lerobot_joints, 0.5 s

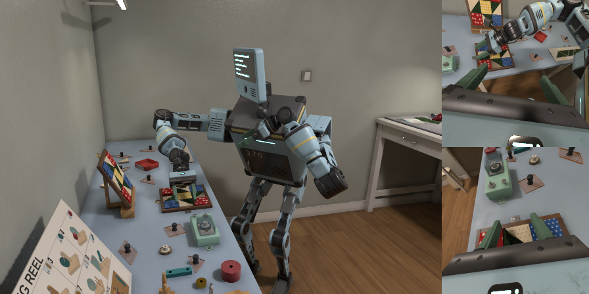R joints -39 135 62 108 -124 19 46, 631 -108 43, 58 59 -56, 71 -71 -2, 62. L joints 107 28 -34 136 -97 85 29, 391 18 249, 27 -80 -54, -94 -34 3, 110. Torso joints 256. Base. Camera 1530 599 637, -81 -49 -31, -52 85 0
{"right_j1.pos": -39.4, "right_j2.pos": 135.3, "right_j3.pos": 62.1, "right_j4.pos": 108.0, "right_j5.pos": -123.5, "right_j6.pos": 19.4, "right_j7.pos": 46.0, "right_grip.pos": 57, "left_j1.pos": 107.4, "left_j2.pos": 27.6, "left_j3.pos": -33.6, "left_j4.pos": 136.3, "left_j5.pos": -96.7, "left_j6.pos": 84.8, "left_j7.pos": 29.3, "left_grip.pos": 100, "t1.pos": 255.8, "forward.pos": 0.0, "left.pos": 0.0, "turn_left.pos": 0.0}

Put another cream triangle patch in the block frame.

{"right_j1.pos": -23.8, "right_j2.pos": 126.2, "right_j3.pos": 46.7, "right_j4.pos": 110.6, "right_j5.pos": -89.4, "right_j6.pos": 11.8, "right_j7.pos": 12.5, "right_grip.pos": 59, "left_j1.pos": 107.7, "left_j2.pos": 27.5, "left_j3.pos": -33.5, "left_j4.pos": 136.1, "left_j5.pos": -96.6, "left_j6.pos": 84.9, "left_j7.pos": 29.4, "left_grip.pos": 100, "t1.pos": 254.4, "forward.pos": 0.0, "left.pos": 0.2, "turn_left.pos": 0.0}
